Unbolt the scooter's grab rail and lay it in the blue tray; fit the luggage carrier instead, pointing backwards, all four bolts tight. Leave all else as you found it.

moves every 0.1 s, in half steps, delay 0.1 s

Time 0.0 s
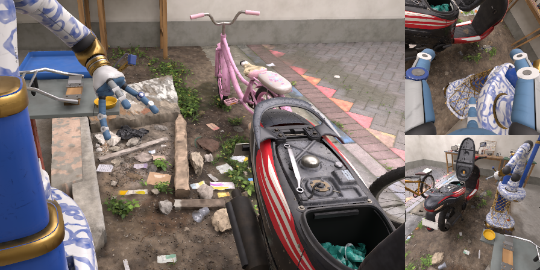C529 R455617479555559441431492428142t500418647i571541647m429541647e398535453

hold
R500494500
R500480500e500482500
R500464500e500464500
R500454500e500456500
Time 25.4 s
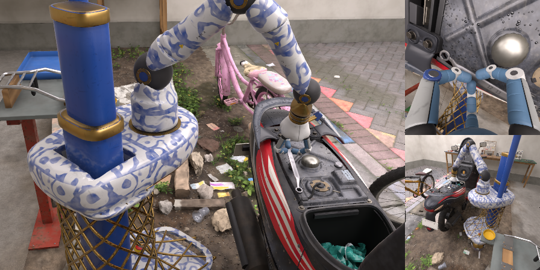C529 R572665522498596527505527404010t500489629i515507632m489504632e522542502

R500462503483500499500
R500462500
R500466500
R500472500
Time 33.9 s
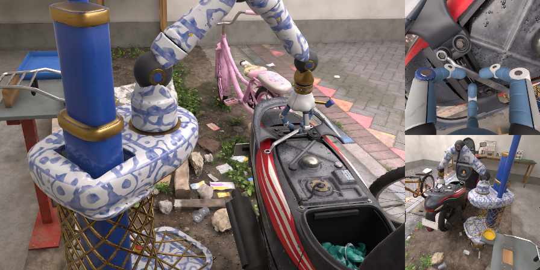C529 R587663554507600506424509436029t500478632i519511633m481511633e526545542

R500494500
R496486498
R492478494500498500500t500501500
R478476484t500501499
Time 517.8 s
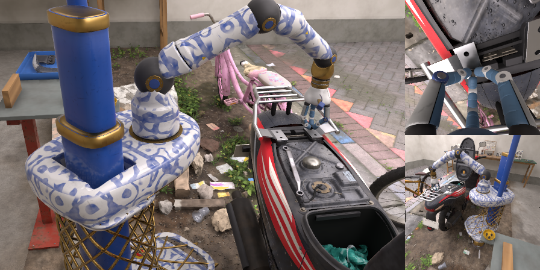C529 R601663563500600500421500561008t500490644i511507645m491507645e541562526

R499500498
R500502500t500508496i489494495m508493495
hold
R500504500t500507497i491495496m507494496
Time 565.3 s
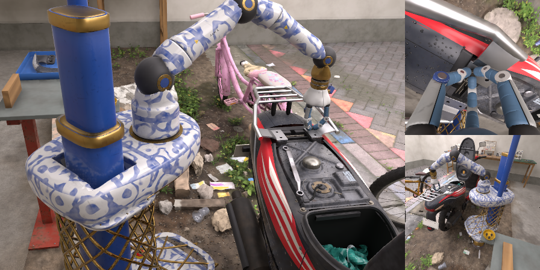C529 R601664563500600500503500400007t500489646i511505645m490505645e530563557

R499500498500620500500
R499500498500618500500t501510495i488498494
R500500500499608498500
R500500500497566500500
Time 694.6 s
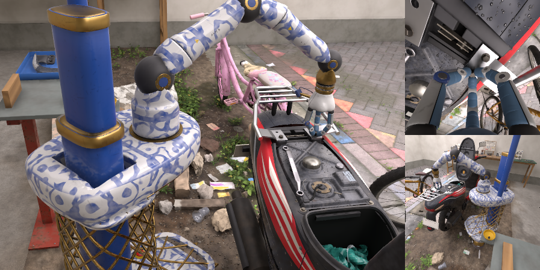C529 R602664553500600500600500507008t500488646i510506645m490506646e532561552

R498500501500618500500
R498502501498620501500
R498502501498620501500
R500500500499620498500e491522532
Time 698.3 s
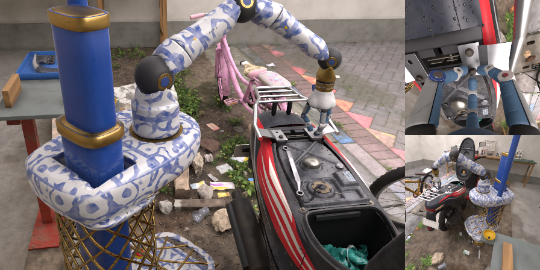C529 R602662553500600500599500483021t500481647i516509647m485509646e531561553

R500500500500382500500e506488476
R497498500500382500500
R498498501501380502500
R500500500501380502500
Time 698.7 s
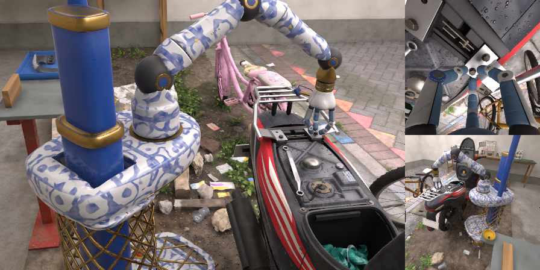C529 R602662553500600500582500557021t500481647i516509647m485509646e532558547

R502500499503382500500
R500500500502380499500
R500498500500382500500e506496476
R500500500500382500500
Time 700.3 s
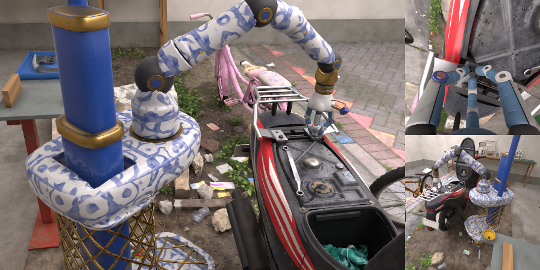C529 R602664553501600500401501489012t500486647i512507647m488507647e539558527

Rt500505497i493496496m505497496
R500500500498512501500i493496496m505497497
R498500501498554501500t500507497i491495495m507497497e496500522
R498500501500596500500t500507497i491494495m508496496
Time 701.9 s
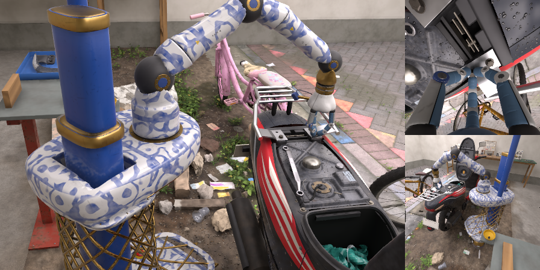C529 R602664553500600500592500539008t500488646i510505646m490506645e532560550

R500502500498618501500
R500502500498618501500
R499502498500618500500
R497502500500618500500
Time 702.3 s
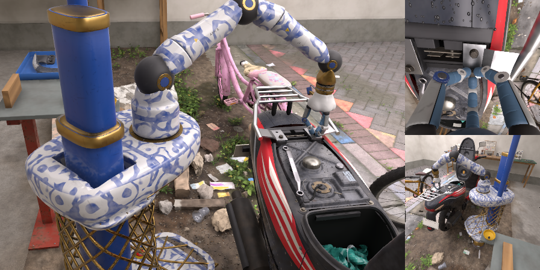C529 R602664553500600500588500453008t500488646i510505646m490506645e531564556

R498502501500620500500
R500502500497620500500t500510495m509491494e492524531
R500502500498620501500i490496495
R500502500500618500500
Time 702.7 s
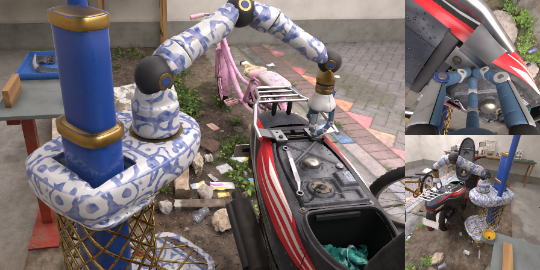C529 R602664553500600500518500402006t500489646i508504645m490506645e529568562

R499502498500618500500
R500502500498620501500e493526525
R498502501498618501500
R498502501498608501500
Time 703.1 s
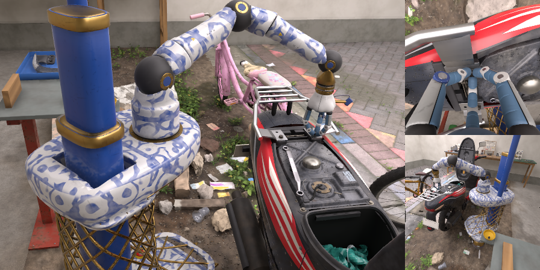C529 R603664553500600500427500431006t500489646i508504645m490506645e528573567

R500502500500564500500
hold
R498502501500502500500
hold
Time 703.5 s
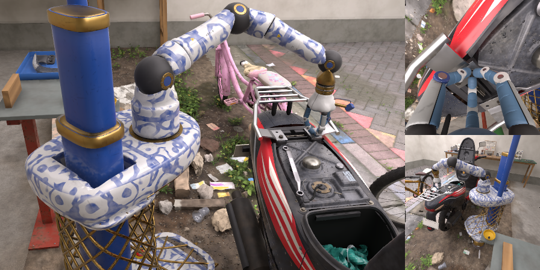C529 R603664553500600500415500447006t500489646i508505645m489506645e527574568

R500500500500500500500
hold
Rt500511494i491495495m509491494
hold
Rt500509495i493495496m508493495
Rt500503499i497498499m503497499
Rt500499500i501500500m499500500
Rt500499500i501501500m499501500
Rt500498499i501500499m499501499
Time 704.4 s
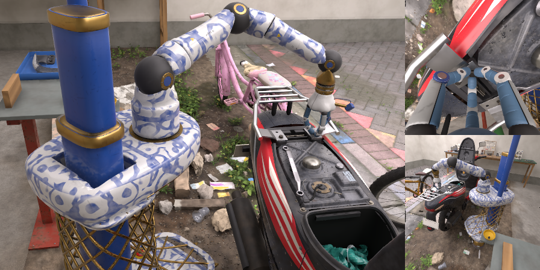C529 R603664553500600500415500447011t500486646i510507646m488507646e527574568

Ri501501499m498501499
Rt500497500i502501500m497502500
Ri502501500m498501500
R500500500500494500500
R500496500500454500500t500498500i502501500
R500492500500410500500
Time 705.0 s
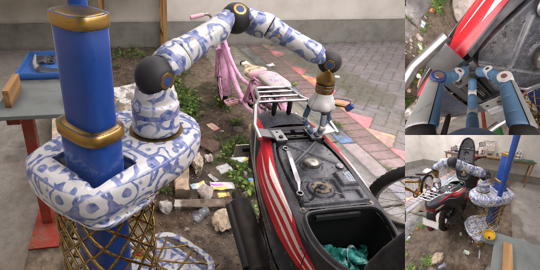C529 R602664553500600500419500442016t500484646i512508645m485508646e528573567

R500490500500386500500
R500490500500380500500i502500501m499501501
R500494500500380500500i502500501e504480480
R499498498501380502500t500499501
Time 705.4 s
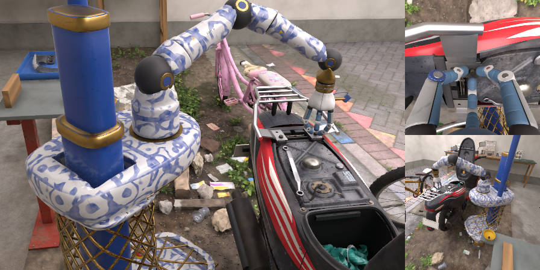C529 R602662553500600500490500401019t500482646i514509646m485508646e528567563

R500498500501380502500
R500498500501382502500
R500498500502382499500e506484479
R500500500502382499500
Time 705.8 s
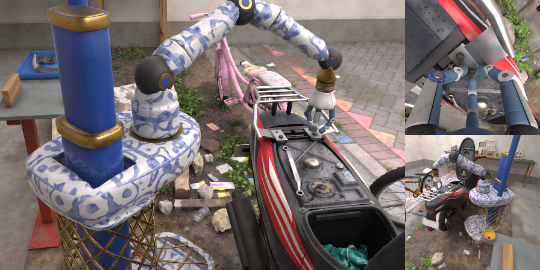C529 R602662553500600500571500430020t500481647i515509646m485509646e530563557

R499500498500380500500
R500500500501380502500
R500498500501380502500
R500500500500382500500
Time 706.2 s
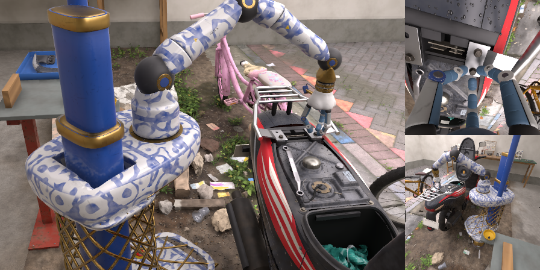C529 R602662553500600500599500512020t500481647i515509646m485509646e532560551

R500500500500382500500
R500500500501380502500
R500498500501382502500
R500498500502382499500e507492475
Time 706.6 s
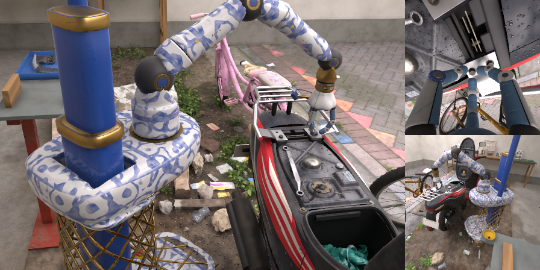C529 R602662553500600500543500590020t500481647i515509646m485509646e534558544

R499500498502380499500
R499500498500382500500
R500498500500380500500
R500498500501382502500
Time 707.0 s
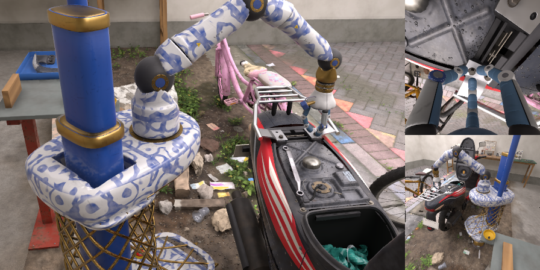C529 R602662553500600500467500594020t500481647i515509646m485509646e535557538

R500502500501380502500
R500504500502380499500
R500506500502382499500
R500506500500388500500e509506477
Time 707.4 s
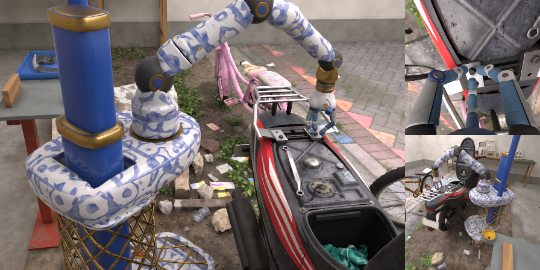C529 R602663553500600500405500532020t500481647i515509646m485509646e538557530

R500508500500426500500
R500508500t500503499i499499500m502499500
Rt500506500i496498500m504498500
R500502500500500500500
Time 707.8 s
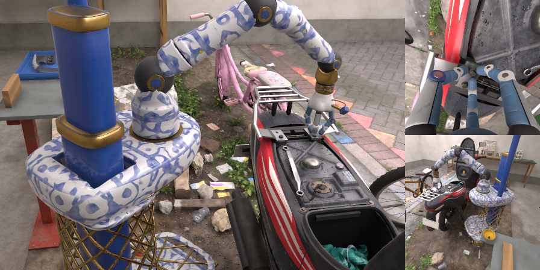C529 R602664553500600500401500489018t500483646i515508646m485508646e539558529

Rt500504500i496498500m504498500
Rt500502499i498499499m502499499
Rt500505497i494496496m506496496
Rt500509495i489494493m511494493
Rt500511495i487493493m512493493
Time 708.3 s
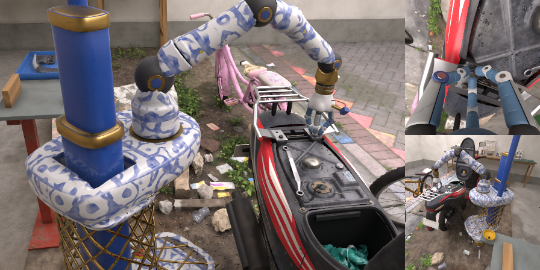C529 R602664553500600500401500489010t500487646i512506646m489506646e539558529

R500500500500506500500t500510495
R500500500500546500500i489494494
R498500501500592500500
R498500501500614500500
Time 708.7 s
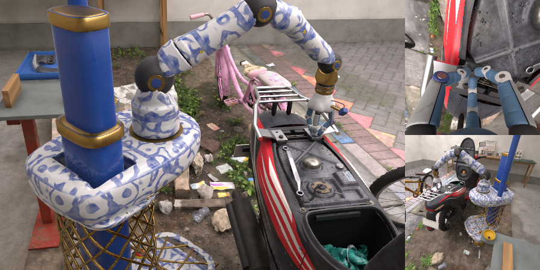C529 R602664553500600500401500512008t500488646i511506645m490506645e538558531

R498500501500618500500
R498500501498618501500
R498500501498618501500e490502538
R498500501500620500500
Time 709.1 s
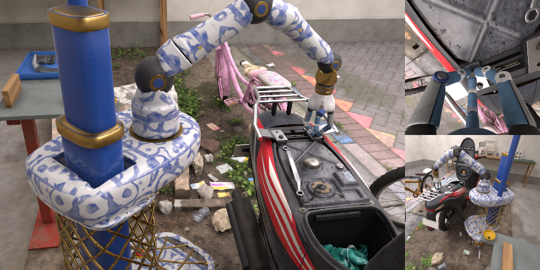C529 R602664553500600500447500585008t500488646i511506645m490505645e536558538

R498500501500618500500
R498500501498620501500
R498500501498618501500
R498500501500618500500
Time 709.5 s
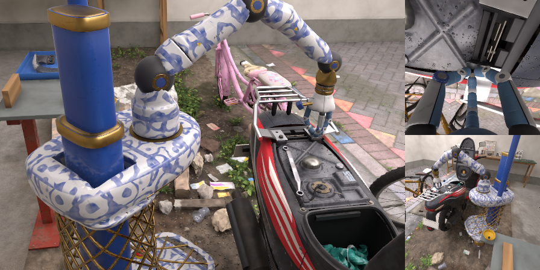C529 R602664553500600500534500594008t500488646i510506645m489505645e534559545

R498500501500618500500e489512536
R498500501500620500500
R498500501498620501500
R498500501498618501500
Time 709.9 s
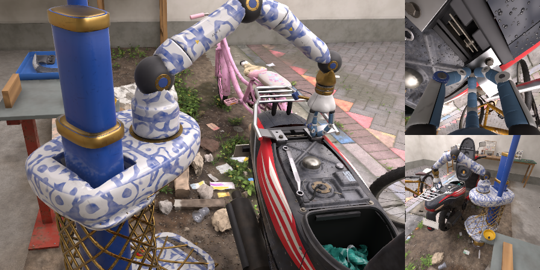C529 R602664553500600500595500532008t500488646i510506645m489505645e532562552

R498502501499618498500i490492494
R498500501499618498500
R498500501500618500500
R498502501500618500500
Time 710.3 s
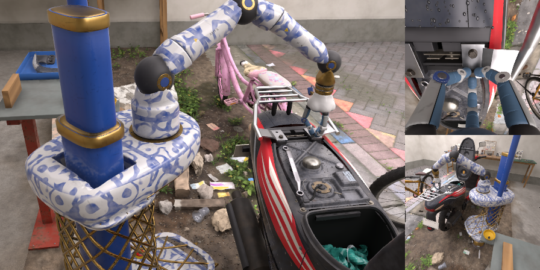C529 R602664553500600500578500438008t500489646i510506645m489506645e530564557

R498502501500620500500e492522531
R498502501498622501500
R498502501498618501500
R498502501500620500500
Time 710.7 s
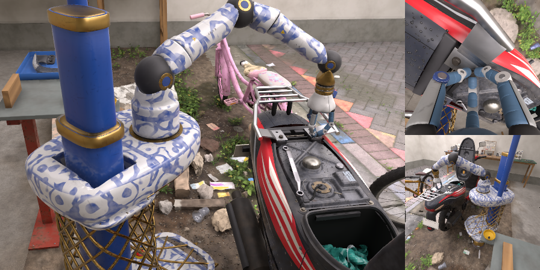C529 R602664553500600500512500401008t500489646i511506646m490506645e529569563

R498502501500620500500
R498502501498620501500e494528524
R498502501498614501500
R498502501500574500500
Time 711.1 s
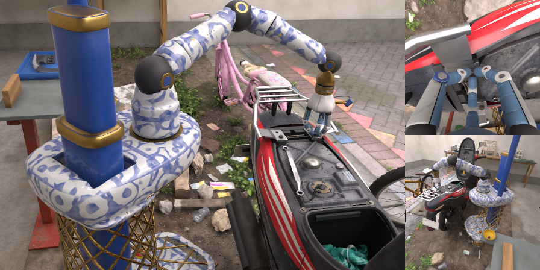C529 R602664553500600500430500429008t500489646i511506646m490506645e528574567

R500502500500528500500
hold
hold
Rt500507496i491494494m508495495
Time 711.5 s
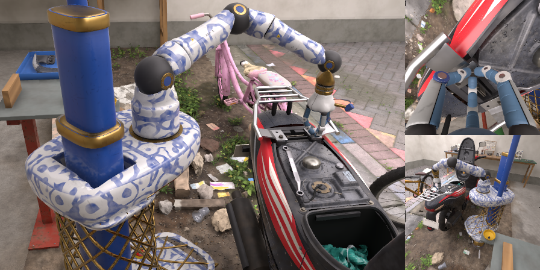C529 R602664553500600500416500446010t500488646i512507646m489507646e527574568

Rt500503499i496498498m503498498
Rt500499500i501500500m499500500
Ri501500500m499501500
Rt500498500i502501500m499501500
Rt500497500i502501500m498501500
Rt500496500i503501500m497501500
hold
R500500500500494500500t500497501i503501501m497501500
R500496500500456500500t500497501m498501500
R500492500500410500500i502501501m499501500
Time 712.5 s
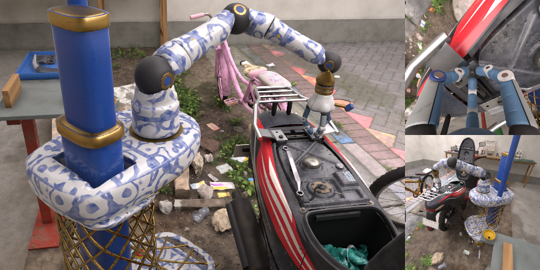C529 R602664553500600500419500442016t500484645i515508645m486508645e527573567

R500488500500386500500i500501500
R499490498500382500500m500500501e504478483
R499494498500380500500i500501500m499501501e504480483
R502498499501380502500
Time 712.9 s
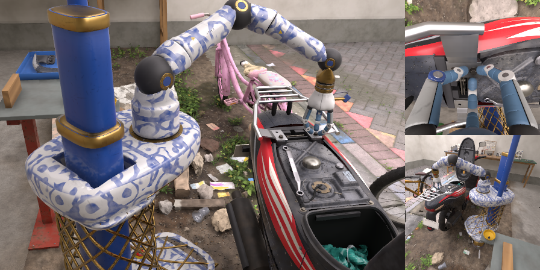C529 R602663553500600500489500401019t500482646i515509646m485509646e528568563

R502498499501380502500t500499501
R500498500503380500500
R498500501502380499500m499500500
R500500500500382500500e506486479
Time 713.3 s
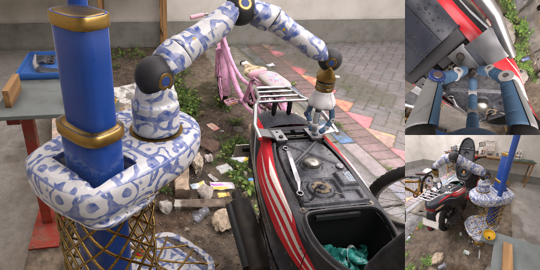C529 R602662553500600500579500438021t500481647i516509646m485509646e530563557

R502498499500382500500
R500500500501380502500
R500498500501380502500
R500498500500380500500
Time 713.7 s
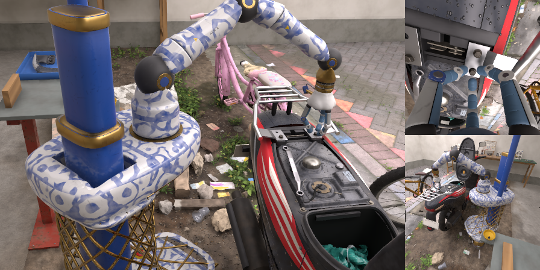C529 R602662553500600500599500512021t500481647i516509646m484509646e532560551

R499500498500382500500
R499500498501382502500e509492474
R500500500501380502500
R501498502503380500500
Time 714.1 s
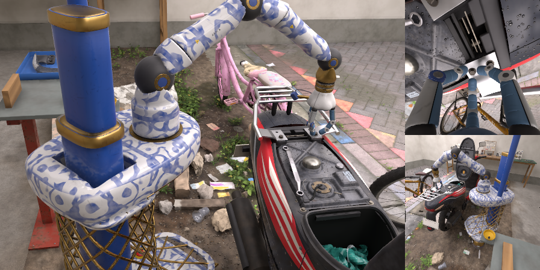C529 R602662553500600500553500585021t500481647i516509646m484509646e533558545

R500498500502380499500
R499500498500382500500
R500500500500382500500
R500500500501382502500
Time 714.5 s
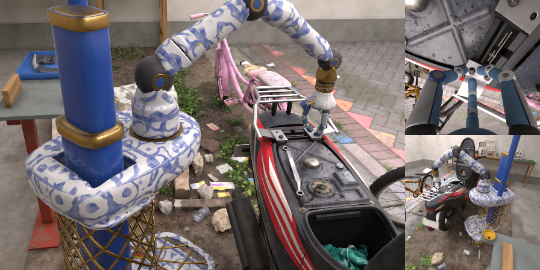C529 R602662553500600500467500594021t500481647i516509646m484509646e535557538

R500500500501380502500e508500472
R500502500502382499500
R500506500502380499500
R499508498500388500500
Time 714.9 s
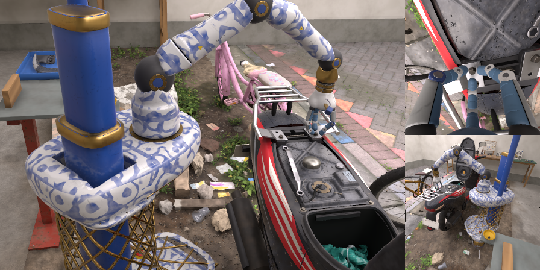C529 R602663553500600500402500522021t500481647i516509646m484509646e538557531

R500508500500426500500
R500506500t500503500i499499501m501499501e507506481
R500504500t500505500i497498501m504498501
Rt500505500m504498500
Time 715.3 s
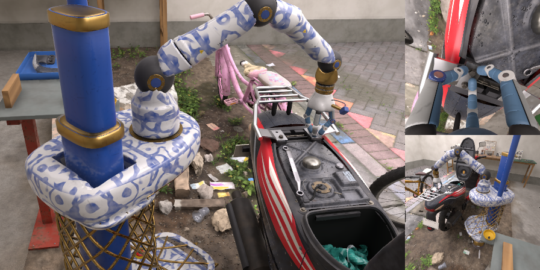C529 R602664553500600500401500489018t500485647i515509647m485509647e539558527

R500502500500500500500t500504500i495497500m505497500
Rt500502499i497498498m504498498
Rt500506496i492495495m508496495
Rt500510494i488493492m511493492
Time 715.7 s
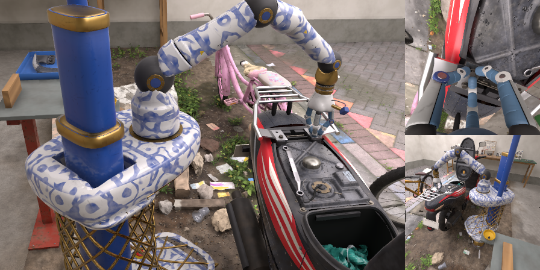C529 R602664553500600500401500488011t500487647i512507647m489507646e539558527

hold
R500500500500506500500m510494494
R500500500500546500500i490493494
R500500500500590500500
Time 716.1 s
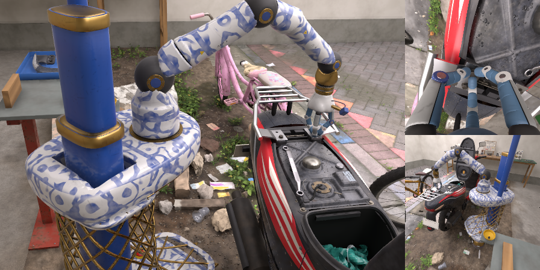C529 R602665553500600500400500495008t500488645i511506645m490506645e539558528

R498500501500612500500i489495494
R499500498500620500500i491498496m507492495
R499500498498620501500
R497500500498620501500
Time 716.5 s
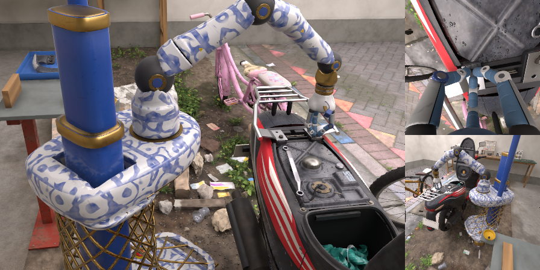C529 R603665553500600500438500578006t500488645i509504644m491506645e537558535

R497500500500620500500
R497500500500618500500
R497500500498618501500
R498500501498618501500t500509496m508491495e490510540
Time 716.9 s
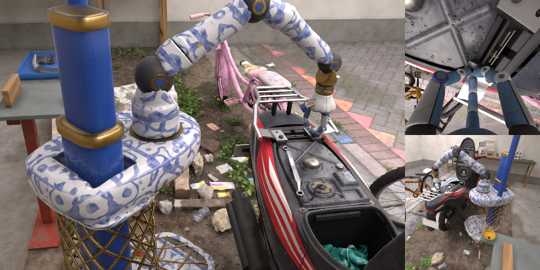C529 R602664553500600500512500599007t500488645i509505644m491506645e535558541

R498500501500618500500
R498502501500618500500
R498502501498618501500
R498502501498620501500
